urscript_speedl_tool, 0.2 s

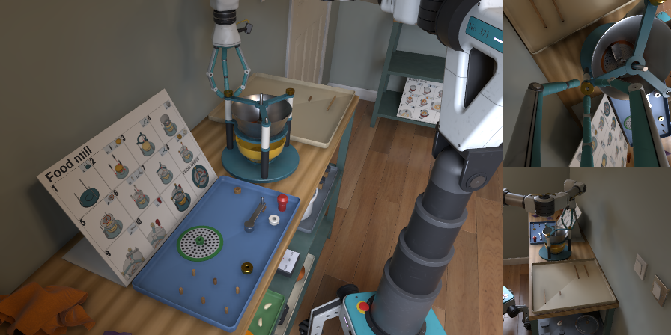R -67 501 1023, 1 100 0, 19 0 -98, 33, tips 0 -23 199, 20 12 199, -20 11 199. Base. Camera 717, 0 61 79, 100 -1 0

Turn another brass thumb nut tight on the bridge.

speedl(in_tool([-0.005, 0.001, -0.002, 0.03, -0.03, -2.26]), a=5)
rq_move(206)
set_thumb([0.000, 0.000, 0.000])
set_index([0.000, 0.000, 0.000])
set_middle([0.000, 0.000, 0.000])
set_base([0.000, 0.000, 0.00])
